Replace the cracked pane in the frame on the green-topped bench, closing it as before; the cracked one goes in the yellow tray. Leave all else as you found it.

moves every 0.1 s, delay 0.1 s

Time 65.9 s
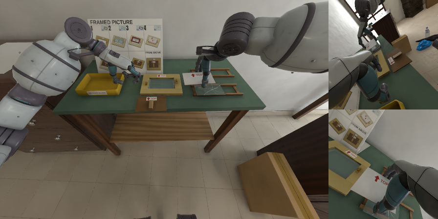C551 R547580374505600503498497600099t522497653i530617655m506617654e648520287 L453586363506600501400506500028t524475634i525408635m509445593e369579285

R455505509502502494500e459495541 L471503459499502505500
R454503509502501494500e456493539 L477501468500502504500
R454504508502501494500e453493537 L489502484
R454502510503501495500e454494533
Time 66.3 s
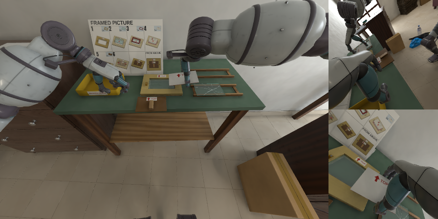C550 R528582379514599505501494600099t522497653i530617655m506617654e631517305 L442587349500600501400500502028t524475634i525408635m509445593e356576271

R455505510502501495500e452497531
R455504509502502494500e449495529
R454503508502502494500e448495526
R464502506502501496500t499503501
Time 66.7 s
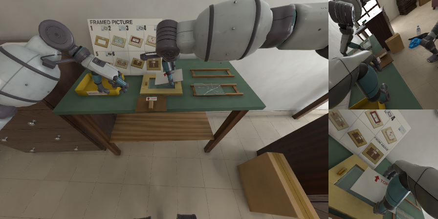C551 R509583383522597508503491600099t522497653i530617655m506617654e609514318 L442587348500600500400500502028t524475634i525408635m509445593e356575271

R483501503
hold
hold
hold
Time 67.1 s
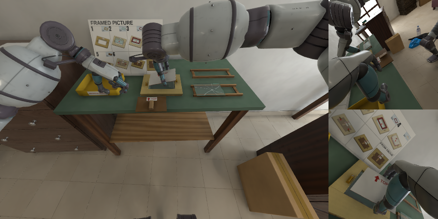C551 R502584384524597509503490599099t521497653i530617655m506617654e598514324 L442588348500600500400500502028t524475634i525408635m509445593e356576271

hold
hold
hold
hold
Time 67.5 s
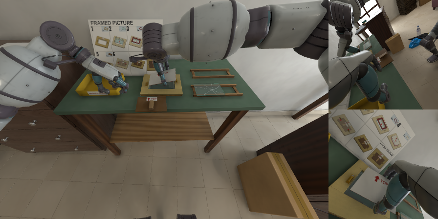C551 R502584384524597509503490599099t521497653i530617655m506617654e599515323 L442588349500600500400500502028t524475634i525408635m509445593e356576271

R501500500
hold
hold
hold
R497506499500498497500t500507501i500497501m501497500
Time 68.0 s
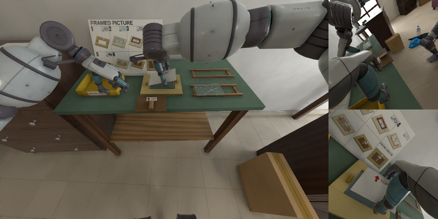C551 R502584384524597509503490599099t521497653i530617655m506617654e599515323 L442587349500600500400500502028t524475634i525408635m509445593e356576271

R495512499499497494500t500509501i500495501m501496500
R495513499499498495500
R497509499m500496500
R497505497
